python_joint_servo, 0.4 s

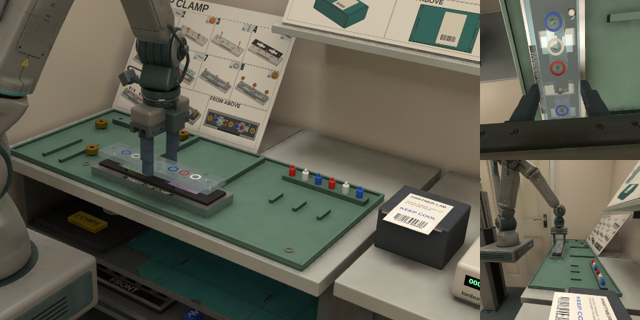R joints 38 23 39 126 -21 37 -72, 449 -27 61, 0 3 -100, 100 -5 0, 56. Torso joints 451. Camera -497 -769 620, 78 47 -42, 53 -85 4
arm.servo_j([0.663, 0.403, 0.672, 2.203, -0.372, 0.648, -1.254])
arm.gripper.move(0.056)
torso.move(0.451)

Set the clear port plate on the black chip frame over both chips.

arm.servo_j([0.659, 0.407, 0.668, 2.203, -0.376, 0.644, -1.251])
arm.gripper.move(0.047)
